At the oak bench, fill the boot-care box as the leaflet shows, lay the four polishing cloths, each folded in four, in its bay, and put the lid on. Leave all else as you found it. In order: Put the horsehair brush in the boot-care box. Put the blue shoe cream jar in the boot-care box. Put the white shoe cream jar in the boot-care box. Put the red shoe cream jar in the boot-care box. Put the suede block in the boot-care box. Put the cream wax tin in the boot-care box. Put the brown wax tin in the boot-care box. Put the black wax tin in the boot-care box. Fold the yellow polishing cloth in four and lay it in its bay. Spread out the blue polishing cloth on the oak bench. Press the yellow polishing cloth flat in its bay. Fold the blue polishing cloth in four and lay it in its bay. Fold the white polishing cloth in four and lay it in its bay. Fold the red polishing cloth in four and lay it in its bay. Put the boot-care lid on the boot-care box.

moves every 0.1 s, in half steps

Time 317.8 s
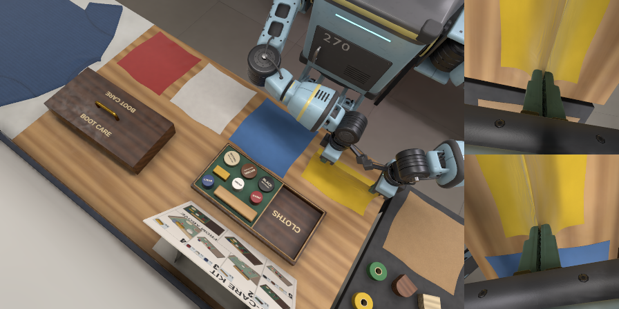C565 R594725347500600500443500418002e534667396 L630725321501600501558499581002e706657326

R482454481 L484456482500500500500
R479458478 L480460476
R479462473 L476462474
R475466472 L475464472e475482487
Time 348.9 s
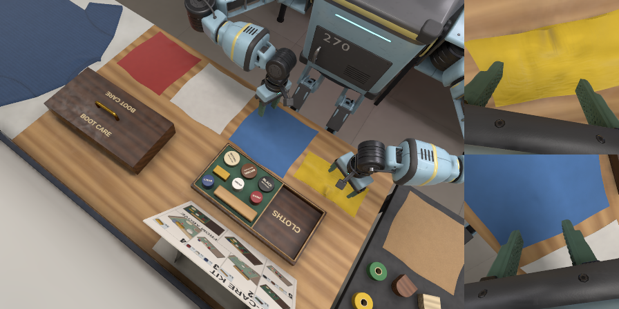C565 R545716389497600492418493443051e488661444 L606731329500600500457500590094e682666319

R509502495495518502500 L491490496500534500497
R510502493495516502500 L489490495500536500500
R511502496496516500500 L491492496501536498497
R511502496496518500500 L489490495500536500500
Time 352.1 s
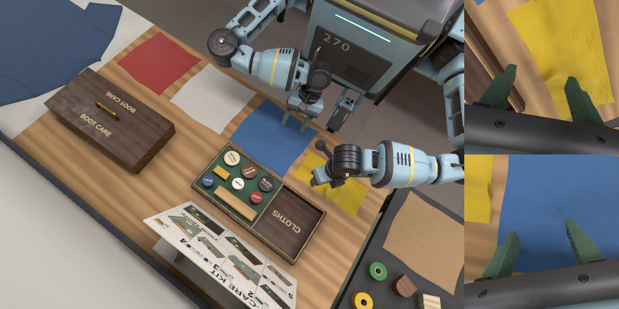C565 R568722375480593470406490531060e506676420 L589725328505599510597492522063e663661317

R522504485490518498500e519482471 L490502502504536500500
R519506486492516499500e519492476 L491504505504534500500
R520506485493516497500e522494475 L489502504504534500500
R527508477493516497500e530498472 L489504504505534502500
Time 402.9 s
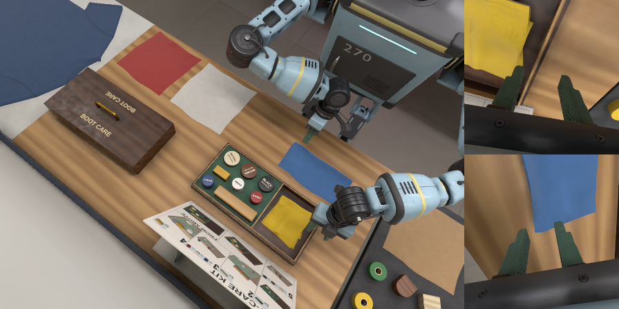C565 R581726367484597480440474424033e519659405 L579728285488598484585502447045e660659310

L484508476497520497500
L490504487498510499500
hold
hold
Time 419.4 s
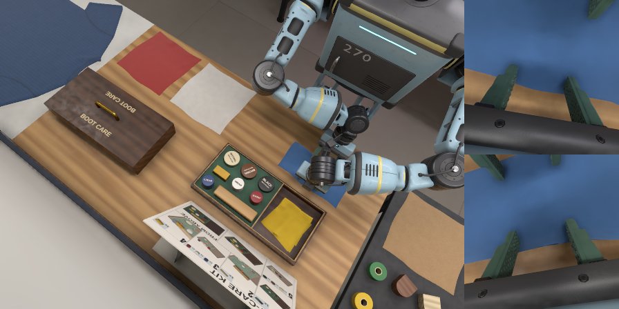C565 R595741348472590467422499562060e540681396 L583742333512598517579501439060e652672316

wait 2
R500502500 L500502500
R498504499 L500504500
R499504497 L502506501
R499504497 L502508501
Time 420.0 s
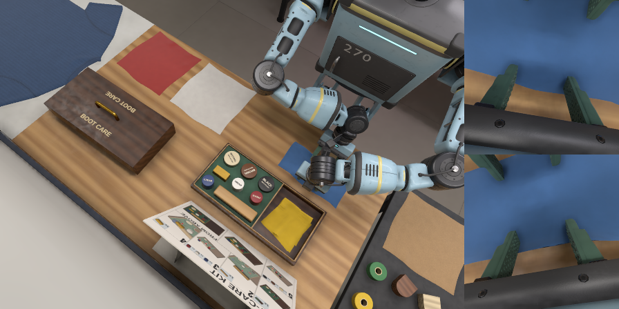C565 R595741348472590467422499562060e540681396 L583742333512598516579501439060e652672316

R500504500
L502506501
R500504500
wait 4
R500504500 L500504500501500498500
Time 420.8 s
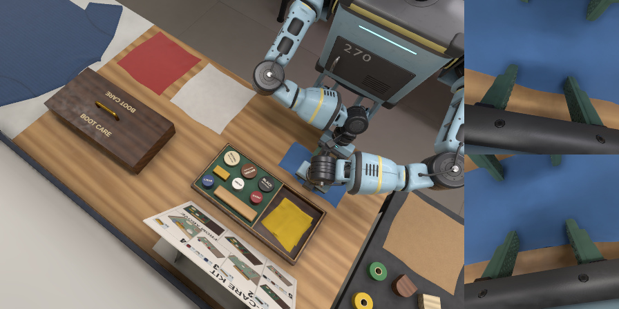C565 R595741348472590467422499562060e540682396 L583742333512598516579501439060e652672316

R498504499500500500494 L500504500501500498494
hold
L502506501
hold
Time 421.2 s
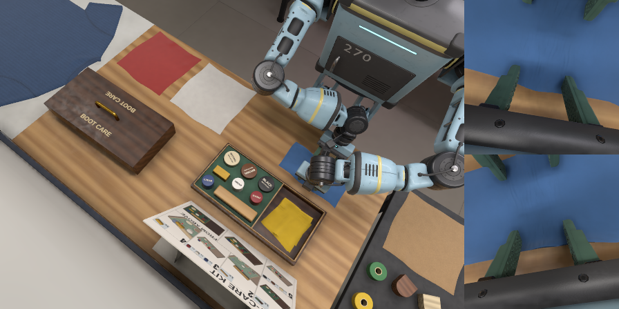C565 R595741348472590466422499562054e540682396 L583742333512598516579500439054e651672317

R500504500500500500495 L502504501500500500494
hold
R500506500 L500506500
hold
R498504499503500499494 L502506501501500498495
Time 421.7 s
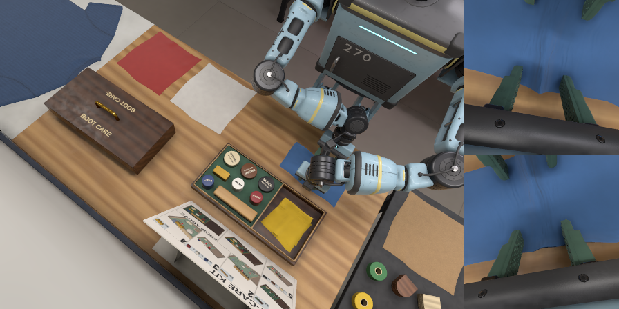C565 R595741348472590466422499562044e540682396 L583742333512598516579500439044e652673317

hold
R498506499500500500494 L500506500500500500494
hold
R499504502500500500495 L502506501500500500494
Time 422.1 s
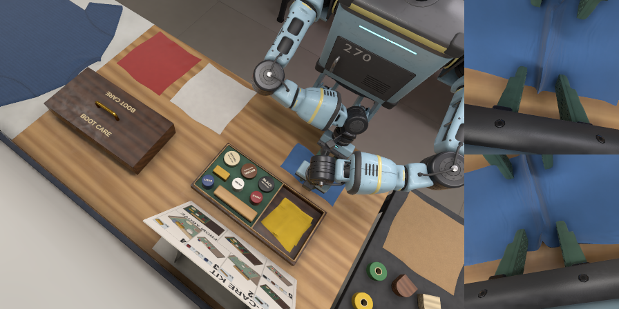C565 R595741348472590466422499562038e540682396 L583742333512598516579500439038e651673317

hold
R498506499502500501494 L501504498501500498495
hold
R499506502500500500494 L500506500500500500494
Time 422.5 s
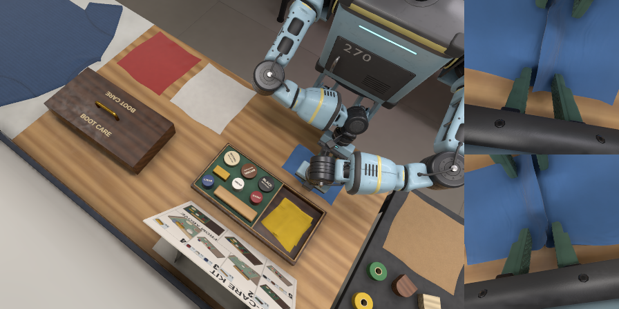C565 R595741347472590466422499562022e540682396 L583742333512598517579500439022e651673317

hold
R499506502503500499494 L502506501500500500494
hold
R500506500502500501494 L500504500500500500495
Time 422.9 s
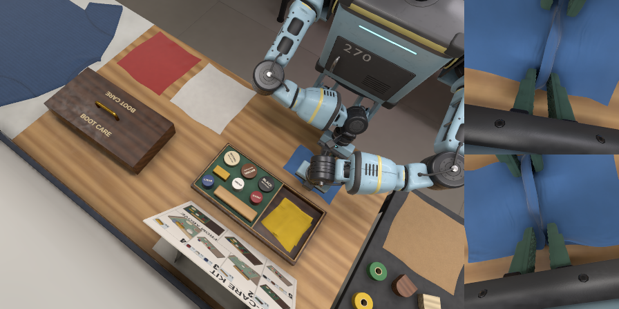C565 R595741348472590467422499562011e540682397 L583742333512598516579500439013e651673317

hold
R500506500500500500494 L500506500500500500494
R500506500501500498494 L500506500500500500494
R499506502 L500506500500500500495
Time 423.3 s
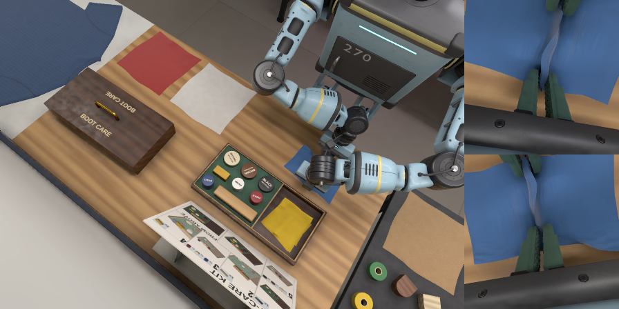C565 R595741347472590466422499562006e540682396 L583742333512598516579500439011e651673317

L500506500500500500495
L501506498500500500495
L501506498500500500495
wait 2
R499488502 L500486500
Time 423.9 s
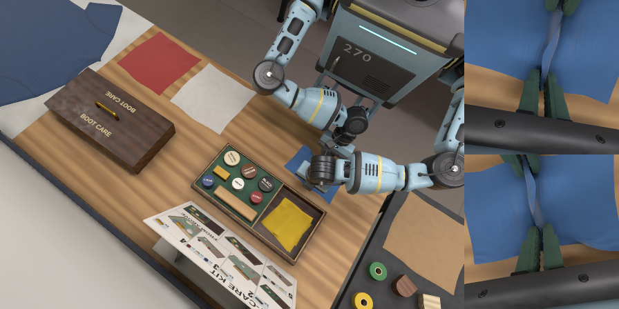C565 R595741348472590467422499562006e540682397 L583742333512598516579500439008e652673317

R499468502 L500466500
R500448500 L499446497
R498436499 L500436500
R496430498500496500500 L501430498501496498500
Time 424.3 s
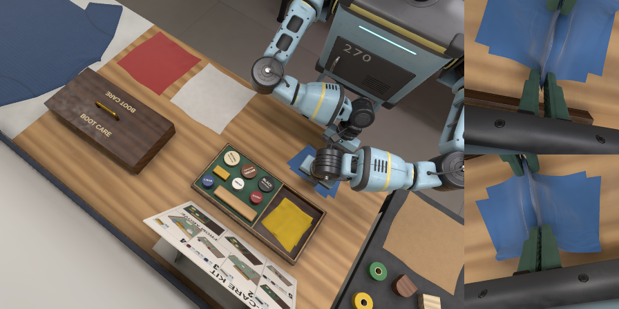C565 R595729348473590467421499562003e538677395 L583729333512598516579500439008e652668315

R495432498500492500500 L500432496501492498500
R491432496499486502500 L500430491500484500500e507462490
R487434494499478502500 L501434487500478500500e511462490
R483440488500472500500 L500442480500472500500e513470490
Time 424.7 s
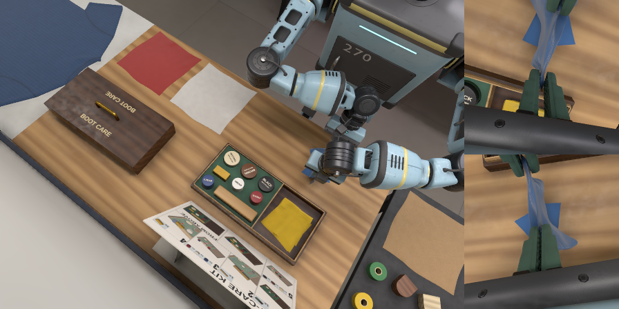C565 R592714347477590463414499550003e534668395 L583714330510598517587500451008e654660312

R480452480500470500500 L500452474500470500500e513478490
R478466475498468504500 L498466471499468502500e517484492
R478478471498466505500 L498480471498466504500
R477488468498464505500 L497488468498464505500
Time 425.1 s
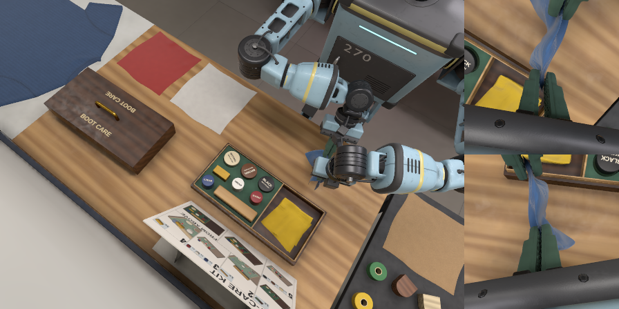C565 R588707341485589457404497527003e527661398 L582708324503598518597502474008e657656311

R476492465498464504500 L498492464496464505500
R474494465498466504500 L499492462497464503500
R474492465496466505500 L497492462497466503500
R474494465496464505500 L497494462496466505500
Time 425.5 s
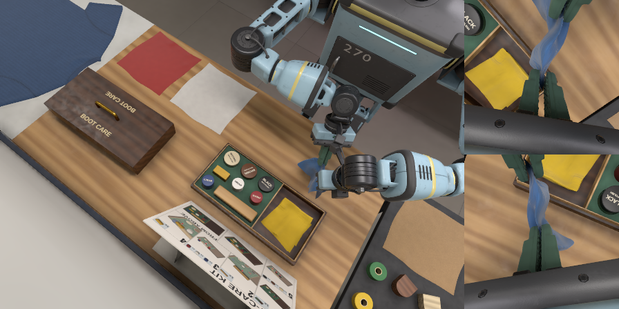C565 R583705334493588453400495504003e522658403 L582706317497599516600504498008e661656309

R474494465498464504500 L496494463498466505500
R476494465498466504500 L494494465498466505500
R474494465496466505500 L490494463496466505500e505490498
R467496461495466507500 L488494462495466507500
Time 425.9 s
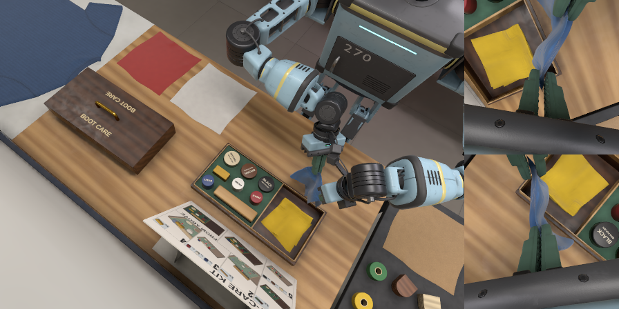C565 R577704326503587451403491478003e518656406 L580705309489599512597508524008e663655309

R460496456495466511500 L483496460496466509500
R455498452494466513500 L478500460495468511500
R454500451494468513500 L473500462493470512500
R452500451494470513500 L471498461492468514500
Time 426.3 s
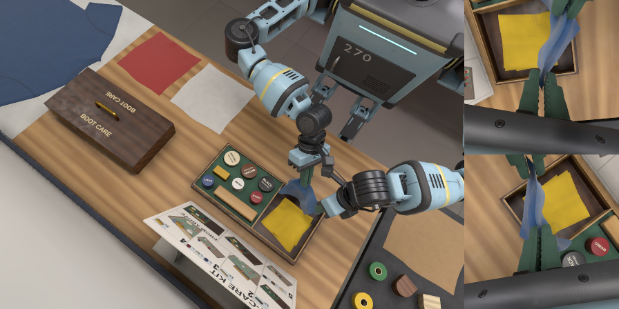C565 R566703315509586449414481453003e517655407 L574704299478597503585518549008e663655309

R452500451494468513500 L471498461494468515500
R452500451494468513500 L471500461494468513500
R455500452494470513500 L470500463493470512500
R462500462495474511500 L474500469493476510500
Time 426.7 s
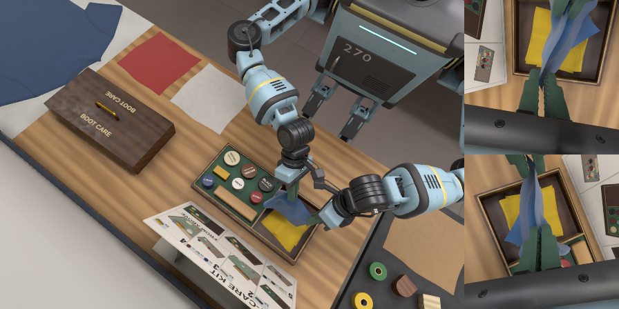C565 R556703304513585449429472435003e519655405 L568703290469595492570528566008e661656309

R473500473494482508500 L484500478497484507500
R487502485496490505500 L492500488498490504500e498494499
hold
hold
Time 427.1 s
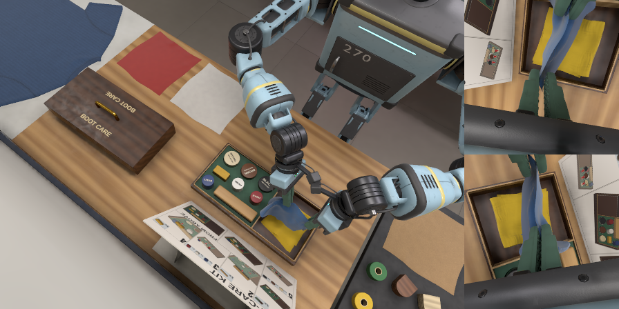C565 R553703302514584448434469431003e520656404 L566704288467594489565531570008e660655309

hold
hold
hold
hold
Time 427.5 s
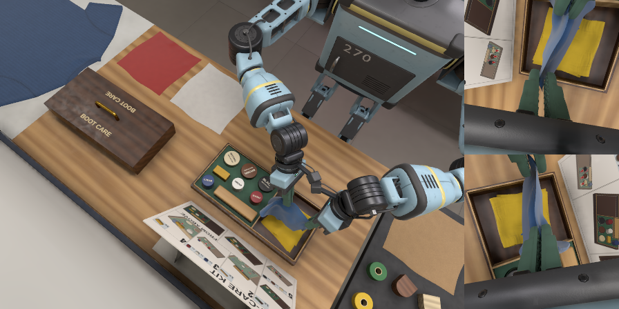C565 R553703302514584448434468432003e520656404 L566703288467594489565531570008e660655309

hold
hold
hold
hold
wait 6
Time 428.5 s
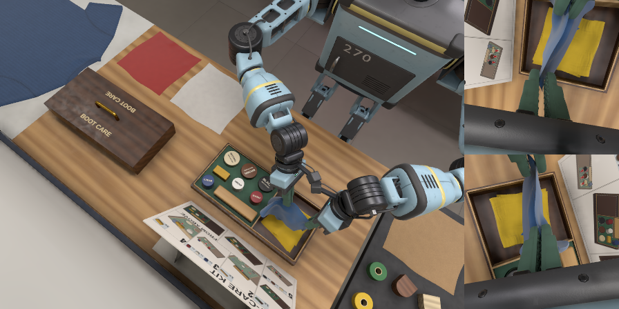C565 R553703302514584448434468432003e520656404 L566704288467594489565531570008e660655309

R499484502503500499500 L502486501
R499468502 L501468503503500499500
R502454501505498498500 L501452503505498498500
R503448503506498496500e504466495 L502448505506498496500
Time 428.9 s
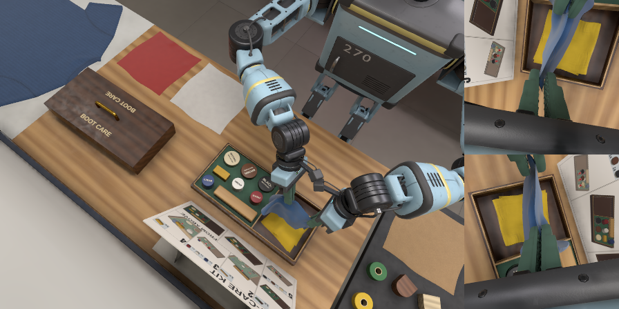C565 R553697302516585450434471430003e520652403 L566698289468594491565529571008e660652309

R502444510506498496500 L504444511507498494500
R500448520508498497500 L504448521507498494500
R502466536509498495500 L503466538507498494500
R503478547507496494500 L504478552509496495500
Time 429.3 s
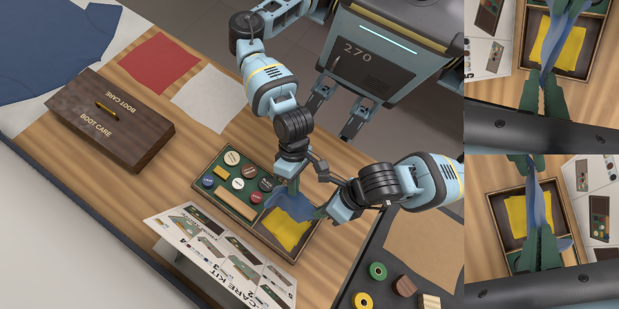C565 R554686306519587454435477428003e519646405 L567687294472596495565523573008e658647310

R504492556509496495500 L505490559509496495500
R505496559509496495500 L505496559508496497500
R506498557507496494500 L506500557506496496500
R504500556506496496500 L505500559507496494500e500494500
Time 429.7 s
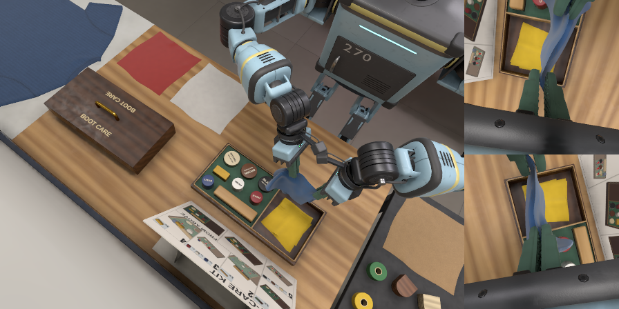C565 R555685319524588460436483425003e513646412 L569686306475597499563517576008e659647310

R503500558508496497500 L504500561509496495500
R503500558509496495500 L504500561509496495500
R503502558509496495500 L504504561509496495500
R503508558509496495500 L504508561507496494500
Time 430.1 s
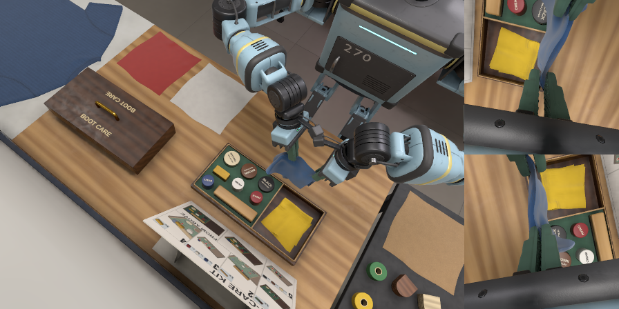C565 R556685332528590466438489422003e508646420 L570686320479598504561510579008e658647310

R502514555507496494500 L502514555506498496500
R500522555507498494500 L501520553506500496500
R502530551507500494500 L502530551509500495500
R505536544507500494500e487510529 L502538545507500494500
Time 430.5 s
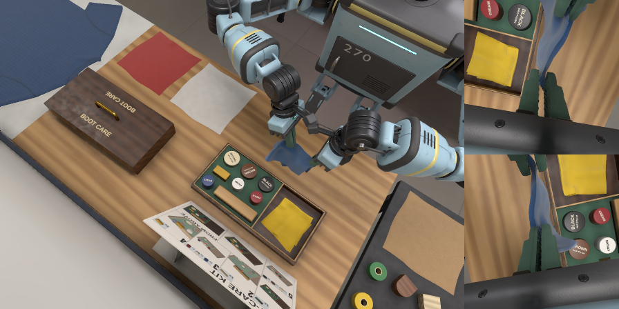C565 R556690344532590470439496421003e504649429 L571690332482598509560504580008e655650311

R511544529506498496500 L511544529506500496500e504518500
R521544511503498497500 L521546511
R531544494503500499500 L532544492503500499500
R536544483 L537544481
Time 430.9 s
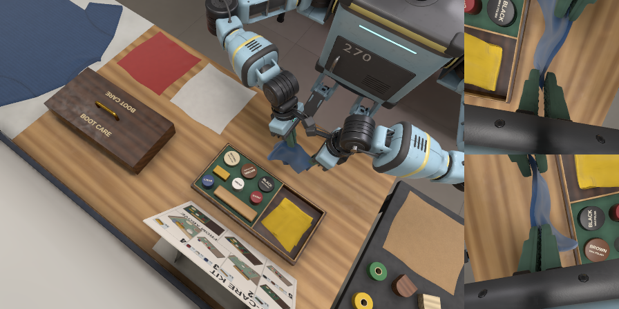C565 R559698347534590473439499421003e504653429 L574699336484598512560500580008e659654310

R536538477 L537538475
R539536476 L537536475
R542534475 L541534476
R542530475 L544530475
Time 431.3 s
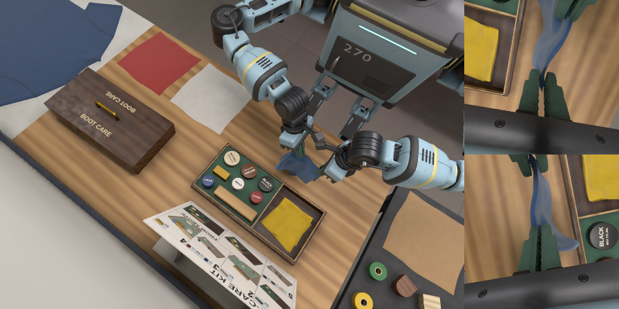C565 R569708341534590474439500421003e508657421 L583708330484598512560500580008e668659308

R544526475 L546528474
R546524474 L546524474
R549524478498500499500 L548524480498500499500
R549526487497500501500 L548526484497500501500e552504496
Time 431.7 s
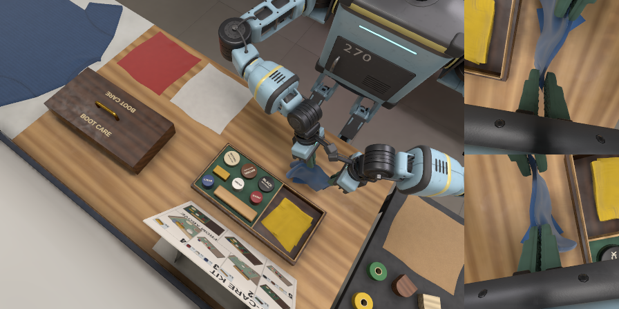C565 R579714336534590473439499421003e514661412 L594714324484598512560500580008e679662307

R546526498494500504500 L547528497494500504500e555504500
R544528508488500508500 L544528508490500509500
R541528516485500509500 L540530518486500511500
R540534524485500509500 L539534521484500511500
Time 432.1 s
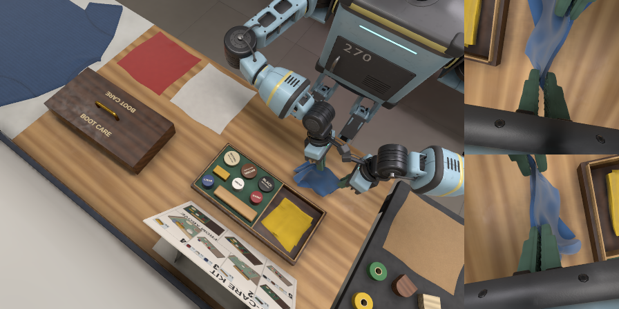C565 R589720337529590467439490421003e518664409 L603721325478597505560509580008e691664307

R535532524482500512500 L534534522483500510500
R532534527481500514500e511520494 L531536524482500512500
R530536526484500512500 L528538525481500514500
R526536525482500512500 L526538525481500514500
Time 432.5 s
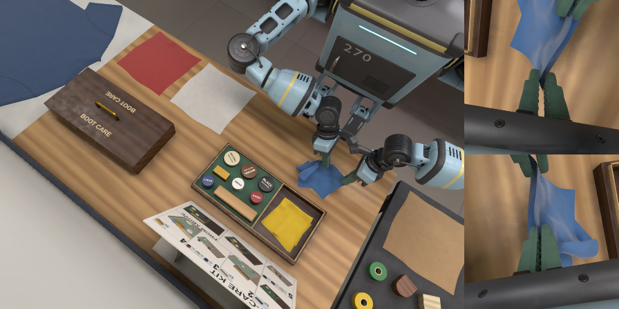C565 R595727342521588456440476423003e520669408 L610728330470595493558523578008e700668310

R525540524481500514500 L525540524481502514500
R521538522481500514500 L522540520483500514500
R519532517484500511500 L517534516486500511500
R512524512490500509500 L512524512488500508500
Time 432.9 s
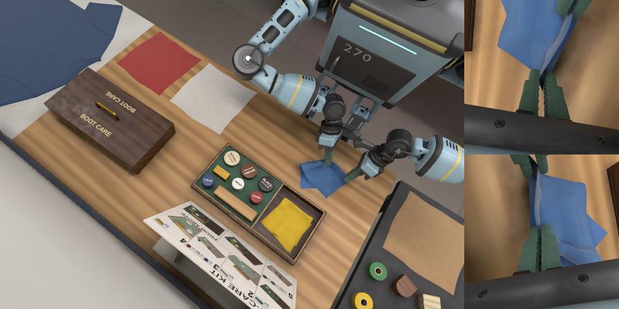C565 R601736347512582444444459428003e524679408 L615737335460589480555541573008e707675313

R506512507494500504500 L506512507
L501504503
hold
hold
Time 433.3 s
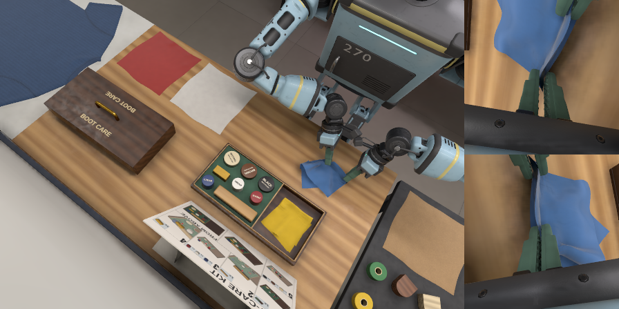C565 R601738348510581442445456429003e525681408 L616738336458588478554544572008e707677314

hold
R500500500499500502519 L500500500500500500514
hold
hold
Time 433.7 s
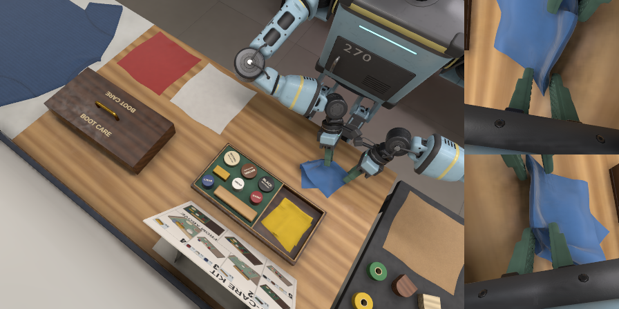C565 R601738348510581442445455429022e525681408 L616738336458588478554544572022e707677314

hold
hold
hold
R504486506503500499500 L506486507503500499500
R508472517505498498504e494480493 L509472515503500497504
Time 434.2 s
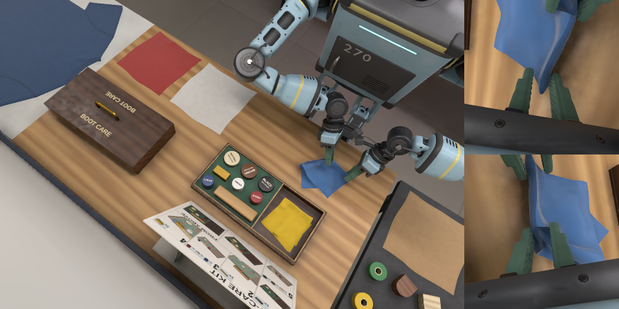C565 R602736349510581443445457429022e525680408 L617736337459589479554543572022e708676314

R500466524512494499500e488464493 L505466513504500491500
R488466527519492502507 L498468505506500485506
R477468527524486506500 L492472499508498477500
R471474527526482509503 L489480495506498472503
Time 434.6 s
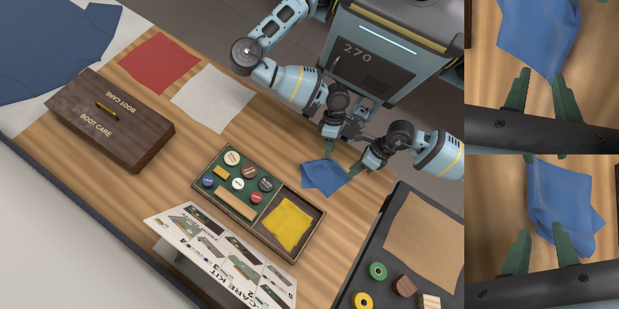C565 R599729355512589456452467419032e522671407 L616730338471594482559532574032e702673311

R466476527530480511500 L486482492506498472500e434476482
R463478525530480511500 L485484489508498473500
R463480519522476510500 L485488489508500477500
R467488512514472508500 L486494492507500484500
